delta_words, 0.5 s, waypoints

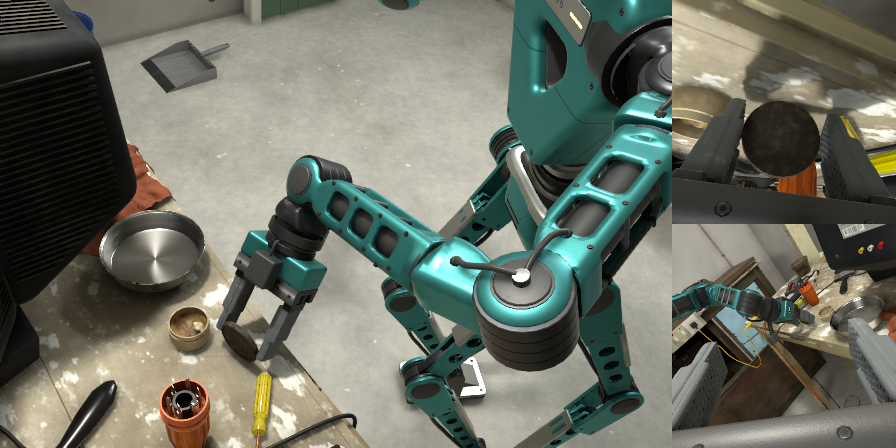R -109 466 990, 1 7 -100, -92 39 2, 94. L -55 691 499, -37 81 -46, 78 0 -63, 58. Camera 721, 6 70 71, 100 -8 0

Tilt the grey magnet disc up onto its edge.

R right 0 L right 1 down 2 away 2 tipnear 3 tipleft 2 close 8
